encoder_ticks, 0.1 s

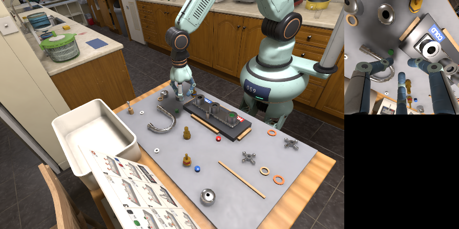R joints 16 29 104 2 43 -119, 473 -134 976, 0 1 -100, -19 98 1, 34, tips 0 -29 146, 20 12 146, -20 12 146. Torso joints 314. Base. Camera 896 406 1472, -41 -63 -66, -77 62 -12
2229,2375,3227,2076,2537,697,34,0,-29,146,20,12,146,-20,12,146,314,0,0,2048

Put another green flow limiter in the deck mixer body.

2237,2397,3201,2076,2539,620,30,0,-25,145,19,11,145,-18,11,145,314,0,0,2048
